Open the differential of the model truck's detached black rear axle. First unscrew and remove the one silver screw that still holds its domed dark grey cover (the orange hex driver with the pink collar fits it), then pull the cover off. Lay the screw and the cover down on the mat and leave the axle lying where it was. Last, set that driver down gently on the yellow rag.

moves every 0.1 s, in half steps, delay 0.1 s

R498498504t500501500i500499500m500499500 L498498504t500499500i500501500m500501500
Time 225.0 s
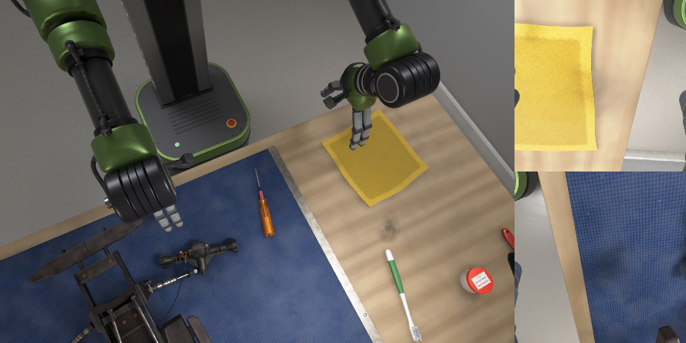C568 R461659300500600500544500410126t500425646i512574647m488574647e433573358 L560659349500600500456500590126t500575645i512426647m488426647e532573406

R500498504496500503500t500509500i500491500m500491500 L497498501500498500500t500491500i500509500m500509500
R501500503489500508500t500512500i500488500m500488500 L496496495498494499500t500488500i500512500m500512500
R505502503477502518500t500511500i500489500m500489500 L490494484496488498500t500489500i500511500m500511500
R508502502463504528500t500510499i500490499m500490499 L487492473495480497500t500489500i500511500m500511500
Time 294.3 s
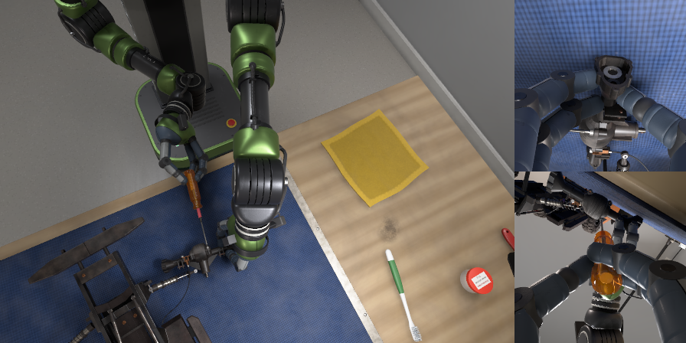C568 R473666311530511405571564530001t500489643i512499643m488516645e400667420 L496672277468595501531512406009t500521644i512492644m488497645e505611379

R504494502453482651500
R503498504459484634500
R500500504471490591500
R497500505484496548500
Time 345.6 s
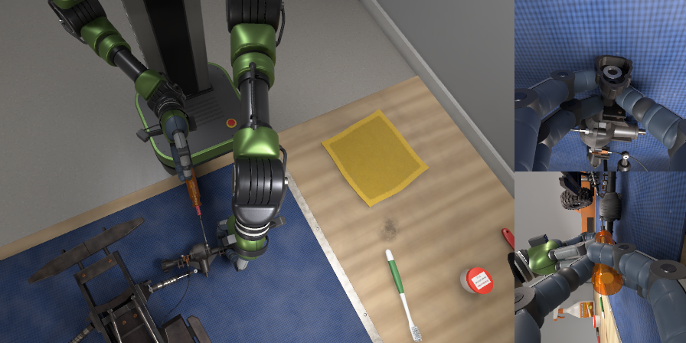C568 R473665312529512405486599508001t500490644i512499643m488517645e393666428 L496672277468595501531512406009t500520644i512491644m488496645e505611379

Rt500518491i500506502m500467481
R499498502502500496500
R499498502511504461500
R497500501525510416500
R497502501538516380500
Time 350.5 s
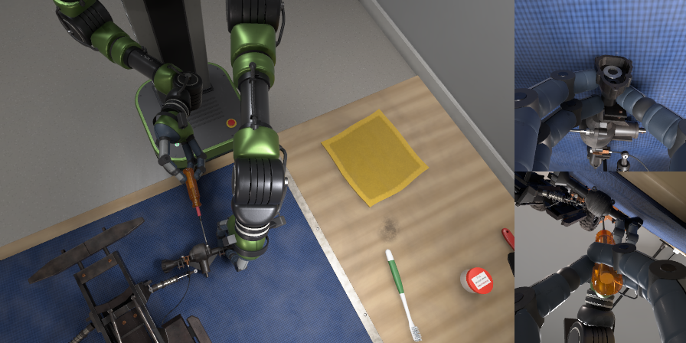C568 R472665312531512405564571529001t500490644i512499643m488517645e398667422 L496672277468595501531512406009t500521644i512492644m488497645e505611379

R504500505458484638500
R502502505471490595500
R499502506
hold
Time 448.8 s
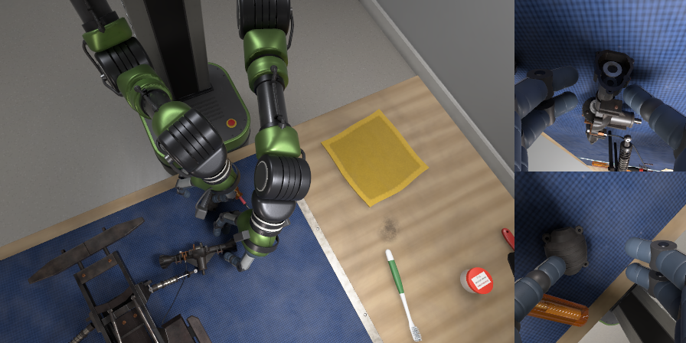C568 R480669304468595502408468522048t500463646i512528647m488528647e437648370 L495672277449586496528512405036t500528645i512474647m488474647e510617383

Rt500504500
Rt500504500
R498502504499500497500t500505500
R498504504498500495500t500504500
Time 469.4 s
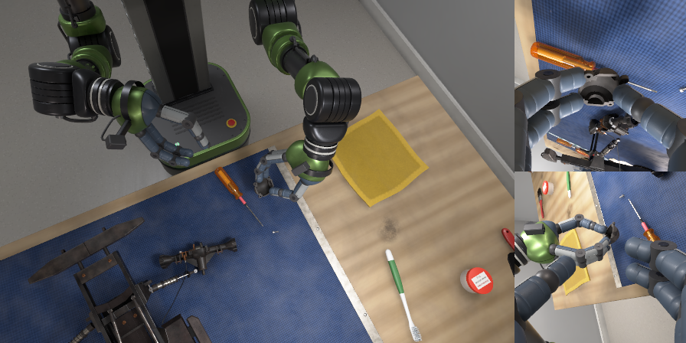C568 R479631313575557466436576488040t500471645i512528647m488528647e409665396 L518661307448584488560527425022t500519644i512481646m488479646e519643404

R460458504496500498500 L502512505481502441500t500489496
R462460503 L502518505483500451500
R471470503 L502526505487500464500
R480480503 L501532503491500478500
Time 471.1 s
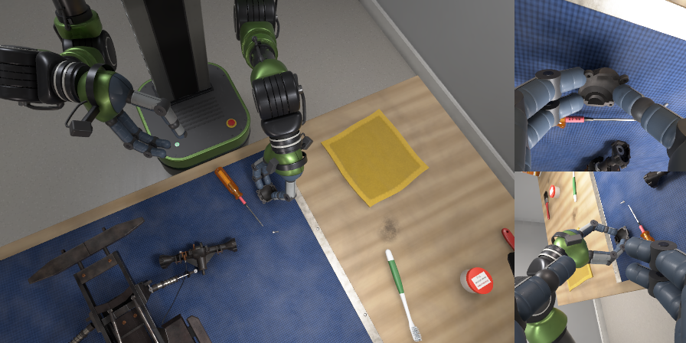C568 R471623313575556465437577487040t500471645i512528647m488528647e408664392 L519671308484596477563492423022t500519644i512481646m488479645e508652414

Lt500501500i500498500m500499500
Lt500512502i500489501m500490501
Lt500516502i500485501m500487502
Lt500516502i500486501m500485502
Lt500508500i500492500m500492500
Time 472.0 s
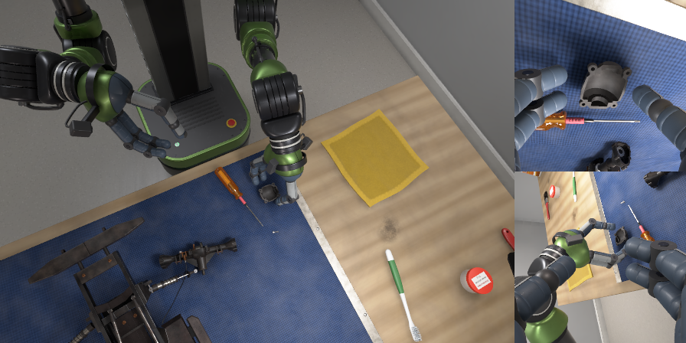C568 R471622313575556465437577487040t500471645i512528647m488528647e408664392 L519672308484596477563492423053t500535645i512466646m488465647e508652414

hold
hold
L502498501
hold
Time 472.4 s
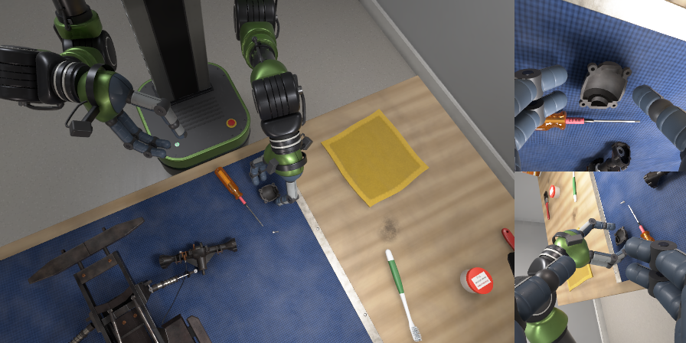C568 R471623313575556465437577487040t500471645i512528647m488528647e408664392 L519672308484596477563492423053t500535645i512466646m488465647e508652414

hold
hold
L501492503t500496500i500504500m500504500
L501484503t500495500i500505500m500505500
L501470503499496502500m500505500
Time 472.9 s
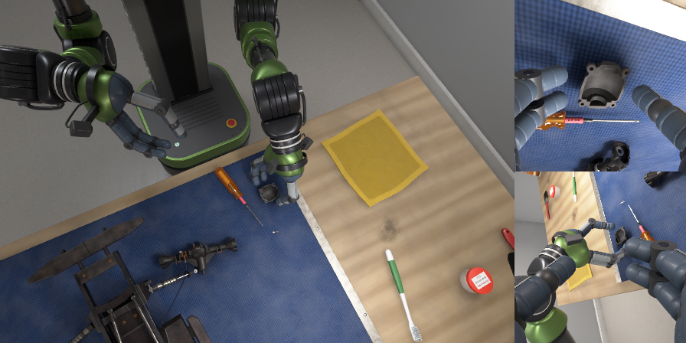C568 R471623313575556465437577487040t500471645i512528647m488528647e408664392 L519671308484596477563492423050t500534645i512467647m488467647e508652414

L501458503499490506500t500491498i500507499m500507499
L498452504498480517500t500499500i500502500m500502500
L495454506497468528500
L492464507497454541500
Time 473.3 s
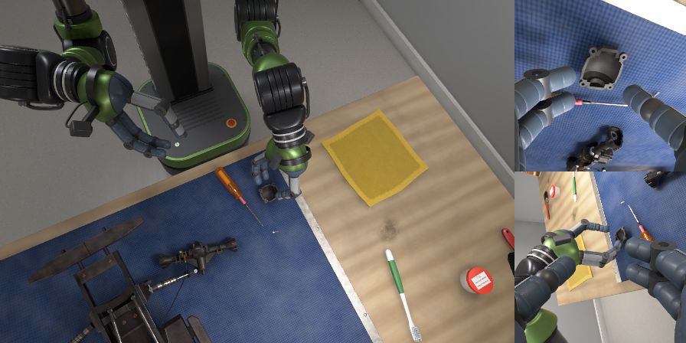C568 R471623313575556465437577487040t500471645i512528647m488528647e408664392 L519665308481595475569495428038t500528645i512472646m488472646e509651412

L486472509497442550500i500499500
L483478507496434559500
L481482506497430562500
L479486505497428562500
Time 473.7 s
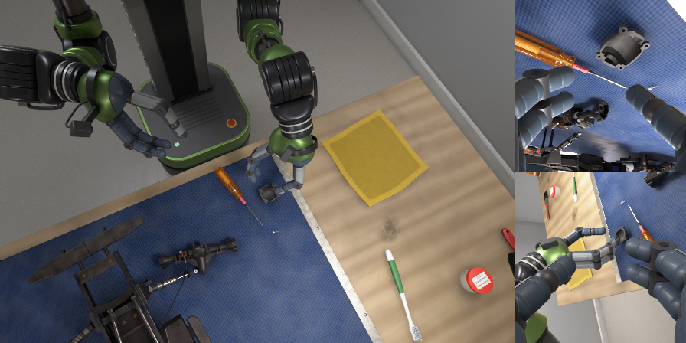C568 R471623313575556465437577487040t500471645i512528647m488528647e408664392 L516660308464586464587516453041t500530645i512471646m488472647e510650412

L479486505497428562500
L479488505499428563500
L480486503499428563500
L482490504502426562500
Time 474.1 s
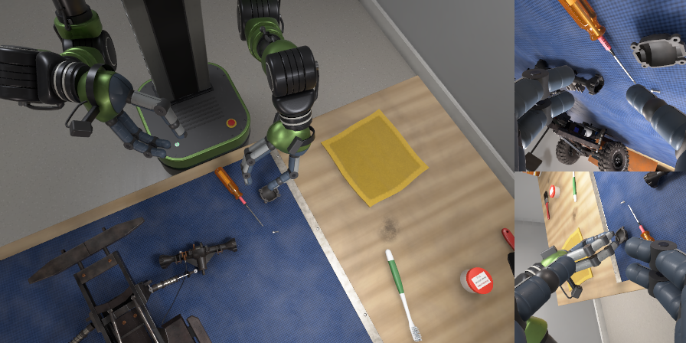C568 R471623313575556465437577487040t500471645i512528647m488528647e408664392 L512658308455571445587547490042t500530645i512471646m488472647e511652415

L485490503503426560500
L487492502505426559500
L487492502507426560500
L492494503508426558500
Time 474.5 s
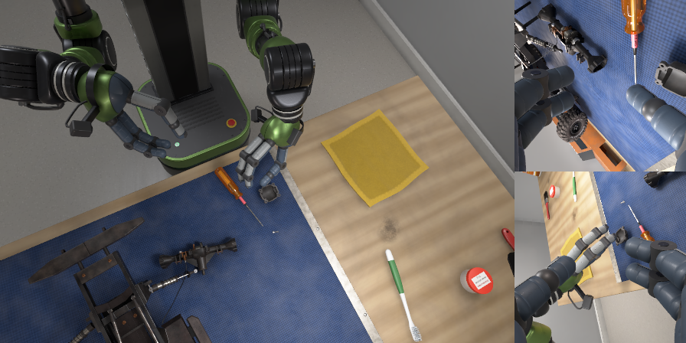C568 R471623313575556465437577487040t500471645i512528647m488528647e408664392 L510656308460557428563574523042t500530645i512471646m488472647e510654418

L494496503508424558500
L496498503511424557500
L496498503513424557500
L496498503516424556500
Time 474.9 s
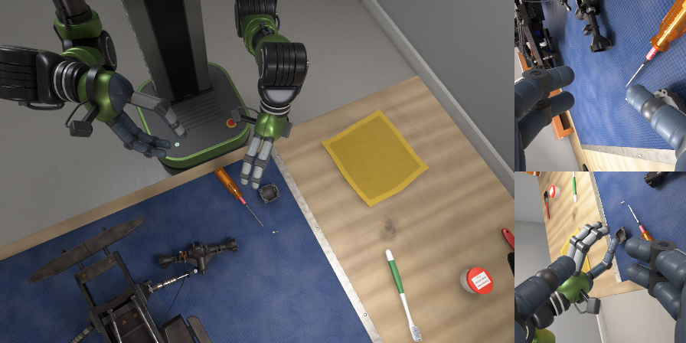C568 R471623313575556465437577487040t500471645i512528647m488528647e408664392 L509656308477550416521587546042t500530645i512471646m488472647e509656420

L495500504516424556500
L494500503519424555500
L492502503520424553500
L489502503522424554500
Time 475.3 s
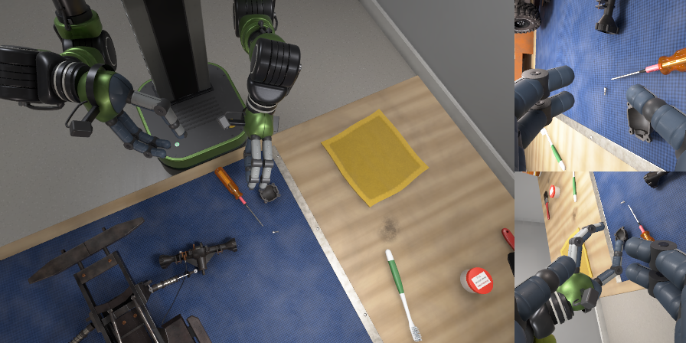C568 R471623313575556465437577487040t500471645i512528647m488528647e408664392 L508656308497554416472581552042t500530645i512471646m488472647e508656420

L487504504524424553500
L485504503527424552500
L482504504527424552500
L482506504530424551500
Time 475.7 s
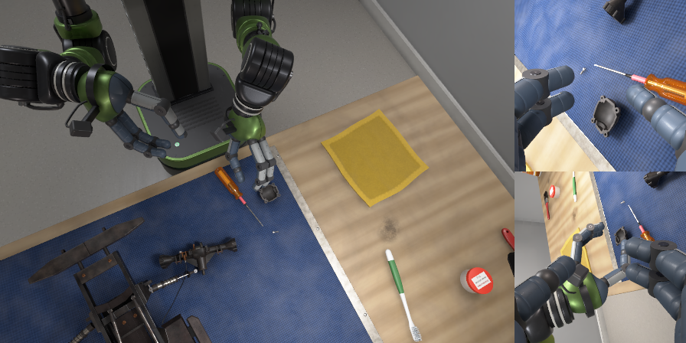C568 R471623313575556465437577487040t500471645i512528647m488528647e408664392 L507657308514566427430559540042t500530645i512471646m488472647e506654417

L479506505531424550500
L477508506533426549500
L476510508536426548500
L476512508537426546500
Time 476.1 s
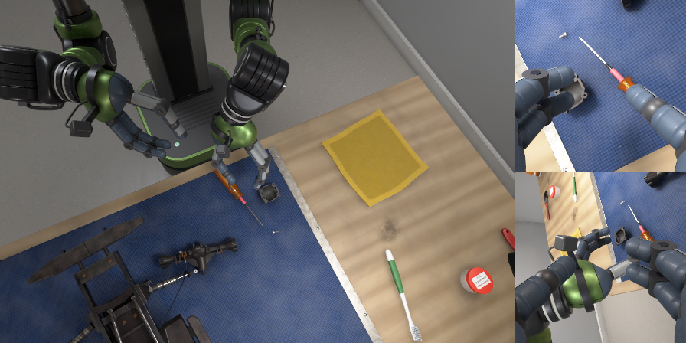C568 R471623313575556465437577487040t500471645i512528647m488528647e408664392 L504658309521581444407534516042t500530645i512471646m488472647e505650412

L478514507538424544500
L478514507539424543500
L481514506540424541500
L486514506537430537500
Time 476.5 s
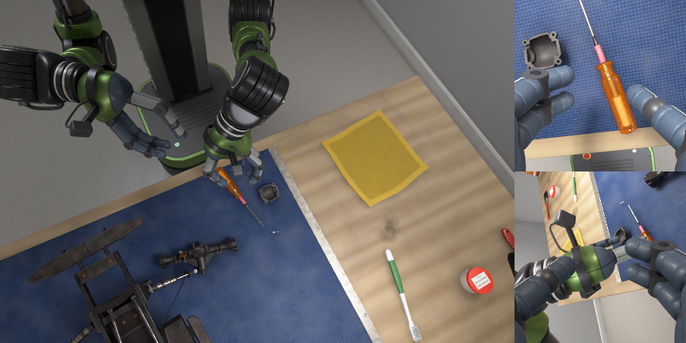C568 R471623313575556465437577487040t500471645i512528647m488528647e408664392 L499662310514596475404508474042t500530645i512471646m488472647e505646406

L488514505533438533500
L491510504526452525500
L495506502519466516500
L496502503511480510500
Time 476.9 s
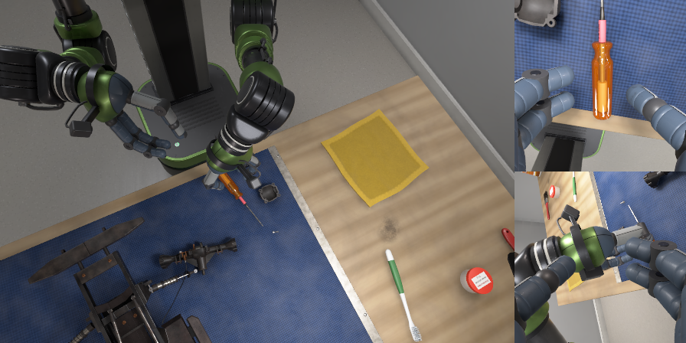C568 R471623313575556465437577487040t500471645i512528647m488528647e408664392 L497664311503600494416500446042t500530645i512471646m488472647e506643403

hold
hold
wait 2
L501506503t500497500i500502500m500502500
L501514503t500489497i500508498m500509498
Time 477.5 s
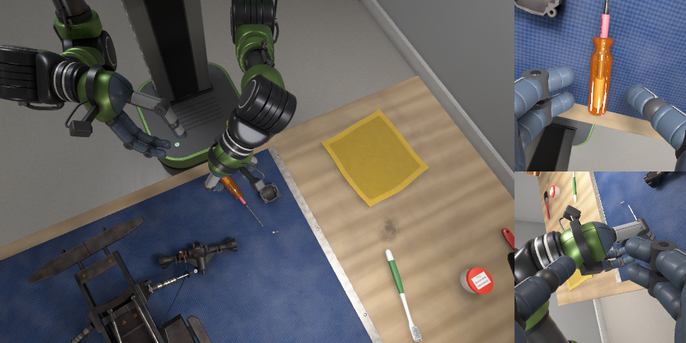C568 R471623313575556465437577487040t500471645i512528647m488528647e408664392 L497664311499600499421499438042t500530645i512471646m488472647e507642402

L501526503t500496499i500503499m500503499
L501534503t500488497i500510498m500510498
L501540503t500504501i500498501m500497501
L501540503
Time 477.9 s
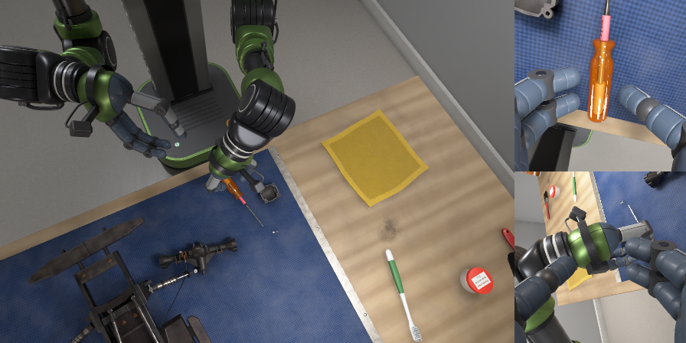C568 R471623313575556465437577487040t500471645i512528647m488528647e408664392 L497668311499600499421499438029t500523644i512476645m488477645e506643403

L501534503t500507502
L501526503
L501518503
L501512503
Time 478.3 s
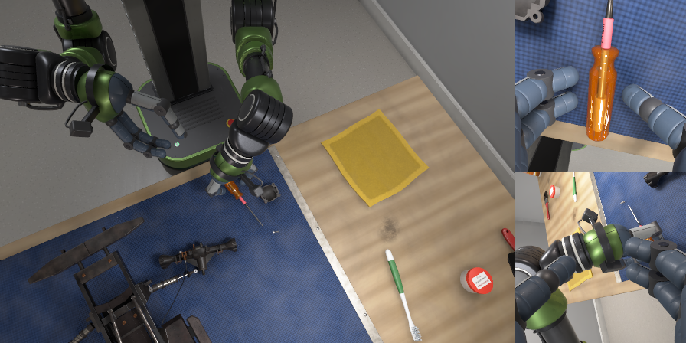C568 R471623313575556465437577487040t500471645i512528647m488528647e408664392 L497674311499600499421499438035t500527645i512475646m488474646e506645405

hold
hold
hold
Lt500496500i500503500m500503500
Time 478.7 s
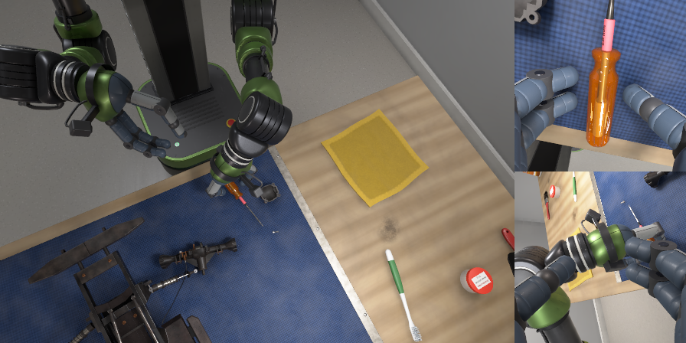C568 R471622313575556465437577486040t500471645i512528647m488528647e408664392 L497675311499600499421499438036t500527645i512474646m488474646e506645405

Lt500495500i500504500m500504500
hold
Lt500495500i500504500m500504500
Lt500495500i500504500m500504500
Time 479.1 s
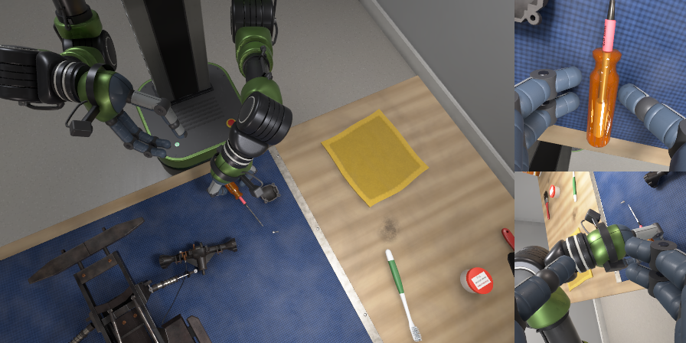C568 R471623313575556465437577487040t500471645i512528647m488528647e408664392 L497675311499600499421499438029t500523645i512477646m488476646e506645405

hold
Lt500495500i500504500m500504500
Lt500495500i500504501m500504501
Lt500495500
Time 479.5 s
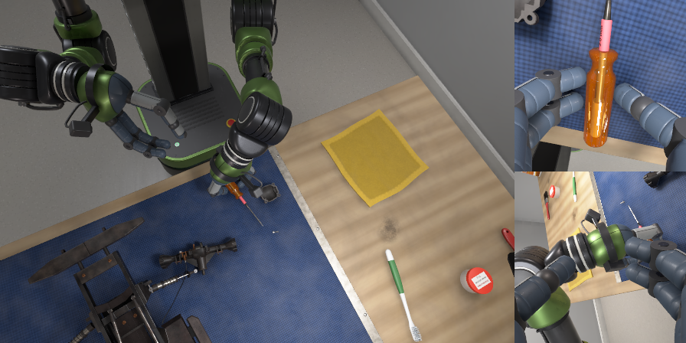C568 R470623313575556465437577487040t500471645i512528647m488528647e408664392 L497675311499600499421499439023t500520646i512481646m488479646e506645405

Lt500500499i500499500m500504500
Lt500493497i500504498m500504498
Lt500481492i500513495m500513495
Lt500471485i500522491m500520491
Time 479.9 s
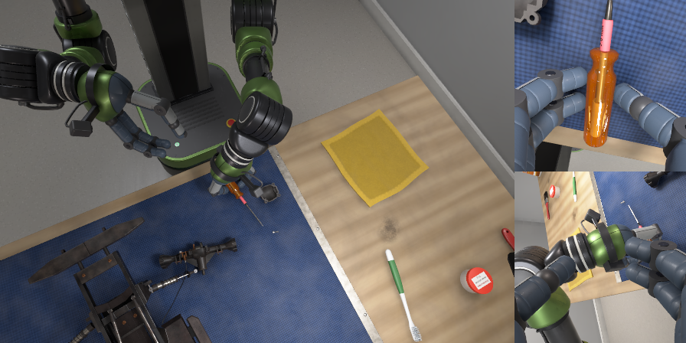C568 R471622313575556465437577487040t500471645i512528647m488528647e408664392 L497675311499600499421499439019t500518645i512482646m488482646e506645405

Lt500470484i500524490m500523491
Lm500523490
Lt500473485
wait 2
L499496502
L499488502
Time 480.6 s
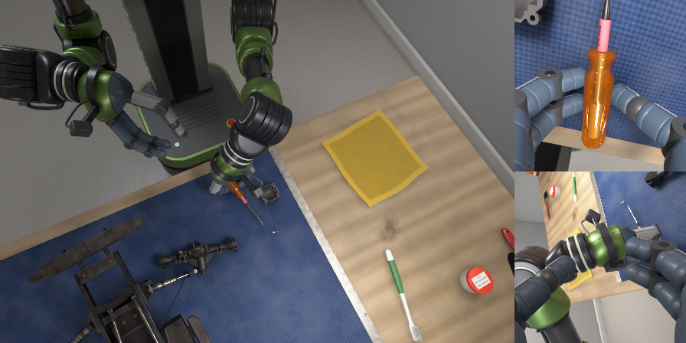C568 R471622313575556465437577487040t500471645i512528647m488528647e408664392 L497675311499600499421499438016t500515644i512482646m488482646e506645405

L499472502
L503456504
L514446507501498498500
L535444511502496496500
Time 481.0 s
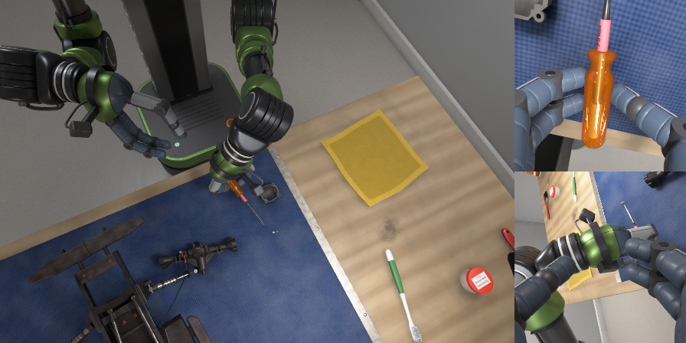C568 R471623313575556465437577487040t500471645i512528647m488528647e408664392 L497672311499600499421499438016t500515644i512482646m488482646e506644404

L565450518503488495500
L595460525505480496500
L621474531505470494500
L641486537507460495500
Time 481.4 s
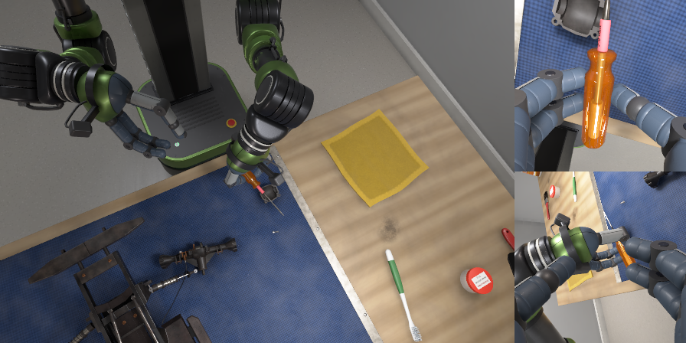C568 R471623313575556465437577487040t500471645i512528647m488528647e408664392 L508663314502600501426502433016t500515644i512482646m488482646e510643403

L650494542506454497500
L655496544505448498500
L654498546502446501500
L654498546499444502500
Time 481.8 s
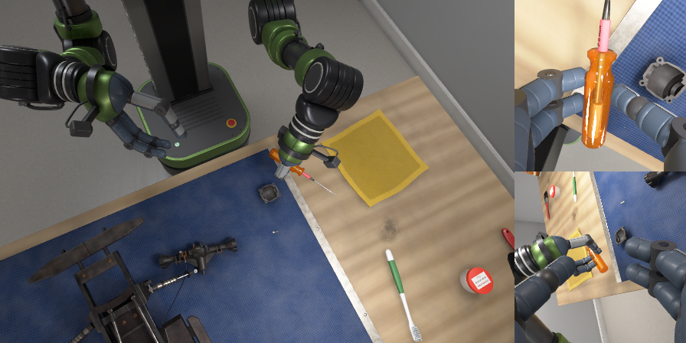C568 R471623313575556465437577487040t500471645i512528647m488528647e408664392 L529662319502600505443505418016t500515644i512482646m488482646e518645406

L654500546496442503500t500473486i500525489m500524490
L654502546495442502500
L650506546495444502500
L642514544494448499500
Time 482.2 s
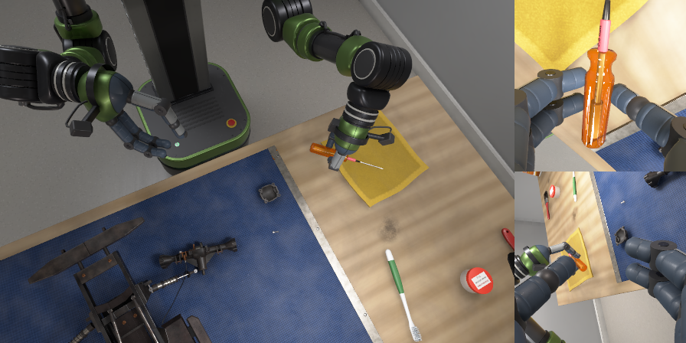C568 R471622313575556465437577487040t500471645i512528647m488528647e408664392 L554663327499600504472503404016t500515644i512482646m488482646e528646411

L617526539495456497500
L591536529496466495500
L557542521497478496500
L532542512
